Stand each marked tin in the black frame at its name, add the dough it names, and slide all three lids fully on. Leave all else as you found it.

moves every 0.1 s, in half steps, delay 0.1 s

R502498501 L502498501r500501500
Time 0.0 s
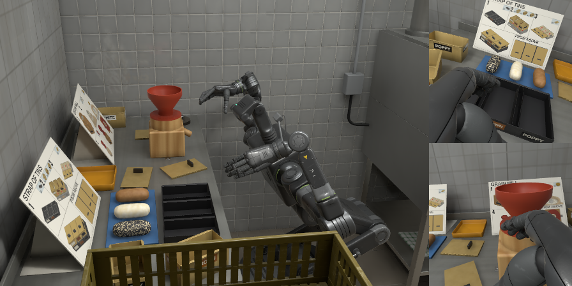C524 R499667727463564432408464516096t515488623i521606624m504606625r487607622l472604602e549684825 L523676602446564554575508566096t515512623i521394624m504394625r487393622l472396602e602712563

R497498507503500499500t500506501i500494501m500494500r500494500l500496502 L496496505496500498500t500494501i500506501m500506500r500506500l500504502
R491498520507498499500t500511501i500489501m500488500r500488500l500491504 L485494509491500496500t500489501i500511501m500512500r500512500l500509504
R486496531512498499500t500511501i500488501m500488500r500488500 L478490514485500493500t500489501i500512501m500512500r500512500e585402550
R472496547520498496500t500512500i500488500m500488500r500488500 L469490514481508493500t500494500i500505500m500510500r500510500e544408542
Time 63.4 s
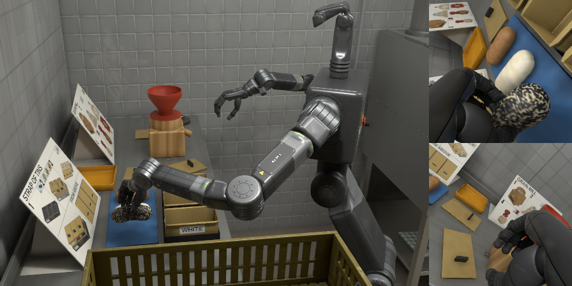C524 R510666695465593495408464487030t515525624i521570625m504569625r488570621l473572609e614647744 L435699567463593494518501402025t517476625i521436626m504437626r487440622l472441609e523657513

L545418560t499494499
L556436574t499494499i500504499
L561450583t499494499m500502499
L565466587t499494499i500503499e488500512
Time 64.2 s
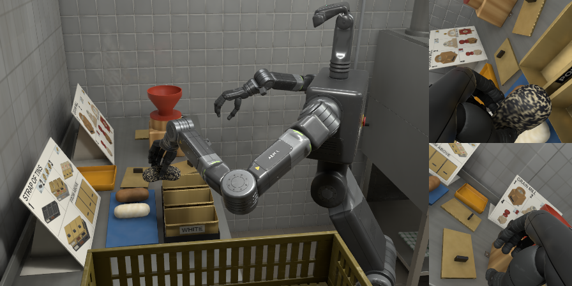C524 R511666695465593495408464487030t515525624i521570625m504569625r488570621l473572609e614647744 L458679599463593494518501402026t516479625i521436626m504438625r487442623l472442609e519654515

L568504586500502500500
L562510580500502500500
L551510566500504500500
L535508547l500501500
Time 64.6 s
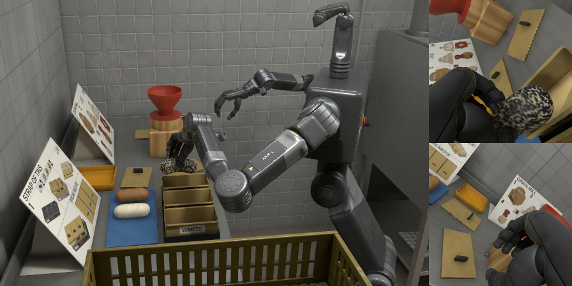C524 R511667695465593495408464487030t515525624i521570625m504569625r488570621l473572609e614647744 L470681616463593494517500401027t516479625i521436626m504438626r487442623l472442609e516659525

L522504528
L510500511
hold
L501498498
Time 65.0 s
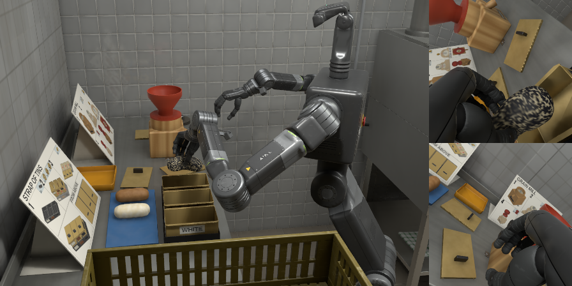C524 R511667695464593495408464487030t515525624i521570625m504569625r488570621l473572609e614647744 L474682621463593494516500401027t516479625i521436626m504438626r487442623l472443609e515662530

hold
hold
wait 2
L502498496
hold
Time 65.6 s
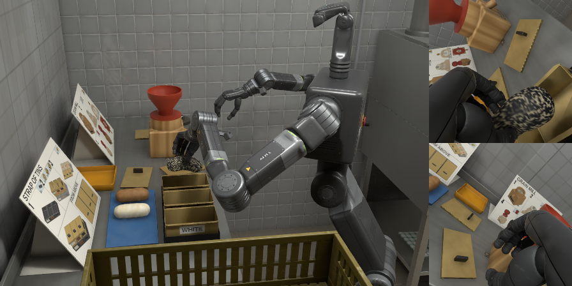C524 R511667695465593495408464487030t515525624i521570625m504569625r488570621l473572609e614647744 L474682621463593494516500401027t516479625i521436626m504438626r487442623l472443609e515662530

hold
hold
L501510503
L499524506
L502546505
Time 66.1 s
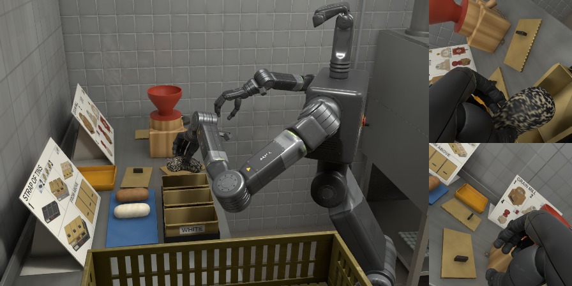C524 R511667695464593495408464487030t515525624i521570625m504569625r488570621l473572609e614647744 L474683621463593494516500401027t516479625i521436626m504438626r487442623l472443609e515662530

L504560502
L504568500
L504566500
L509558500
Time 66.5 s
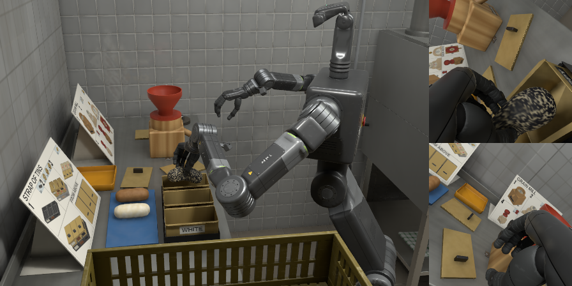C524 R511667695465593495408464487030t515525624i521570625m504569625r488570621l473572609e614647744 L474695622463593494516500401027t516479625i521436626m504438626r487443623l472443609e518667529

L511546501
L511534501
L509526500
L504514500
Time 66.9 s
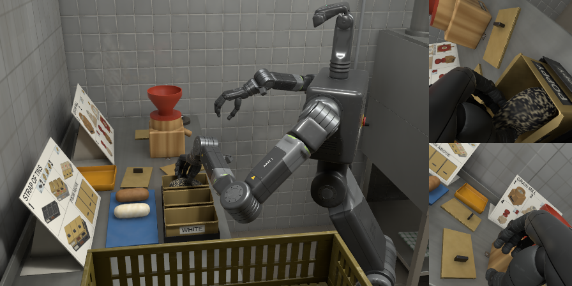C524 R511667695464593495408464487030t515525624i521570625m504569625r488570621l473572609e614647744 L476706623463593494516500401027t516479625i521436626m504438626r487443623l472443609e522671529

hold
Lm500501500r500502499
hold
L501500498
Lt499496499i500500499m500498500r500497500l500496500
Lt499498499i500495499m500493500r501491500l500491500
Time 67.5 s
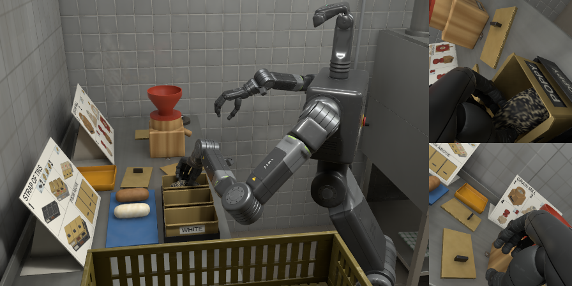C524 R511667695464593495408464487030t515525624i521570625m504569625r488570621l473572609e614647744 L476708623463593495516501401026t516479625i521437626m504439626r487443622l472443609e523671529

L501498498t499500499i500492499m500491499r501487500l500485500
Lt499501500i500492500m500490500r501490499
Lt499503500i500495500m500488500r500492500l500491500
Lt499505500m499488501
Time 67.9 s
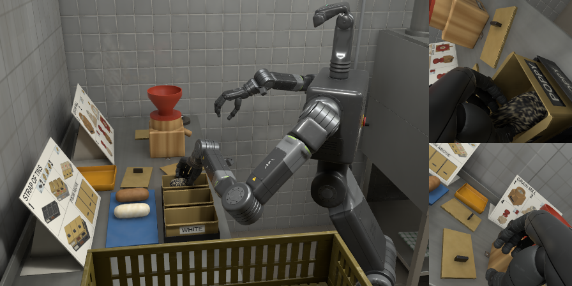C524 R511667695464593495408464487030t515525624i521570625m504569625r488570621l473572609e614647744 L476708622463593494516501401028t516474624i521428626m504435624r488430621l472427609e523671529

Lt499506500m499487501
Lt499508501m499486502
Lt499510501m500485502
Lt499511501m500484502
Lt499512500m500483502
Lt498513500m500482502
Lt498514500m500480502
Lt498516501m500479503
Lt498517501m500478503
Lt498518500m500477502
Lt498519500m500477502
Lt498520500m500476502
Lt497522500m500475502
Lt497523500m500474502
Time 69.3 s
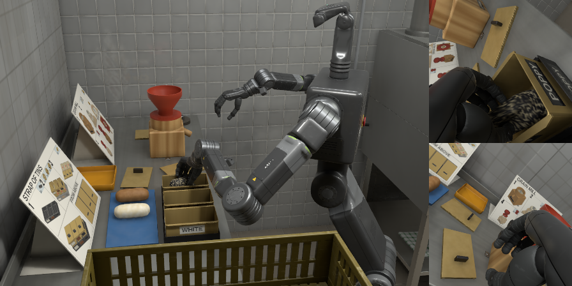C524 R511666695464593495408464487030t515525624i521570625m504569625r488570621l473572609e614647744 L476708622463593494517501401027t516472623i521427625m504433625r488428622l472426609e523671529

Lt497525500m500473501
L502496501498502499500t497526500m500472501
L502482501t497526500m500471501
L500462500t498527500m500470501
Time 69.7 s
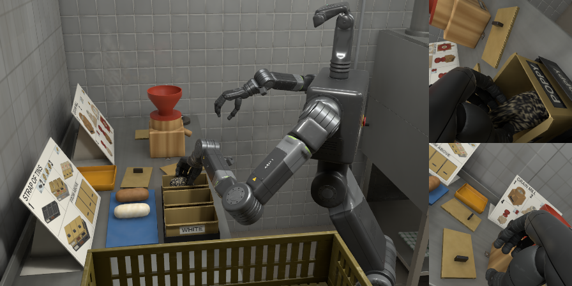C524 R511667695464593495408464487030t515525624i521570625m504569625r488570621l473572609e614647744 L476706623463593495517501401030t515474623i521427625m504431624r488428622l472426609e522671529

L494440495496502498500t499520501m500483502r500501500l500501500
L482438487497500497500t502490499i500505499m500511499r500506500l500506500
L454442470501496494500t503469495i500512497m500524497
L425462452501492489500t504455489i499518496m500522496r500498500l501498500
